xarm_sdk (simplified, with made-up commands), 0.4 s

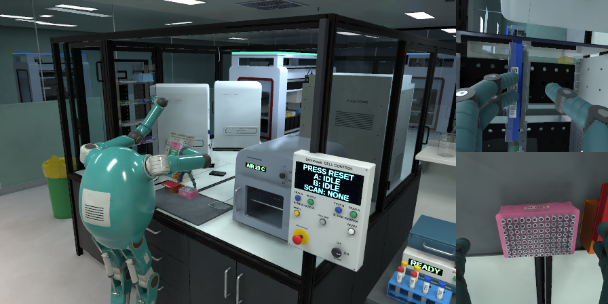R 525 -128 99, 5 0 -100, 34 94 1, 126, tips 0 -80 143, 12 79 144, -12 79 144. L 664 222 630, 63 76 -13, -4 -14 -99, 30, tips 0 24 145, 12 -23 147, -12 -23 146. Base. Camera -1442 -1201 938, 90 35 -26, 37 -93 1
right.set_servo_cartesian([525.0, -128.2, 99.2, 179.3, 2.8, 160.3])
right.set_gripper_position(850)
right.move_thumb(0.0, -79.9, 142.6)
right.move_index(11.5, 79.3, 144.0)
right.move_middle(-11.5, 78.6, 143.6)
left.set_servo_cartesian([663.7, 222.1, 629.8, -97.6, -3.0, -39.2])
left.set_gripper_position(201)
left.move_thumb(0.0, 24.0, 145.2)
left.move_index(11.5, -23.1, 147.1)
left.move_middle(-11.5, -22.9, 146.3)
base.move(0.0, 0.0, 0.0)

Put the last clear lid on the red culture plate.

right.set_servo_cartesian([498.4, -225.2, 96.7, 179.3, 2.7, 160.8])
right.move_thumb(0.0, -79.6, 143.1)
right.move_index(11.5, 78.5, 143.9)
right.move_middle(-11.5, 78.5, 144.1)
left.set_servo_cartesian([670.2, 239.6, 628.6, -97.6, -3.0, -39.2])
left.move_thumb(0.0, 24.1, 145.2)
left.move_index(11.5, -23.2, 147.0)
left.move_middle(-11.5, -23.6, 146.8)
base.move(0.0, -0.1, 0.0)
